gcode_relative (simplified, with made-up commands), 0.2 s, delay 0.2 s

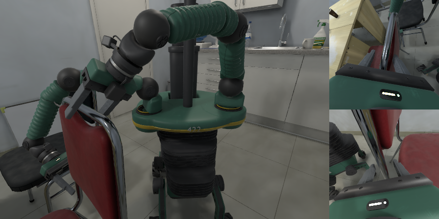R 317 -473 514, 36 75 -55, 92 -38 9, 62. L 424 -327 863, -7 -70 -71, -61 60 -52, 62. Base. Camera 796 -129 1029, -92 1 -39, 2 100 -3

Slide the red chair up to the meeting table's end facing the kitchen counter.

T1 G91 G1 X-3.3 Y-8.2 Z4.2 A0.0 B0.0 C0.0 S85.3
T2 G91 G1 X-0.7 Y4.7 Z7.4 A0.0 B0.0 C0.0 S85.3
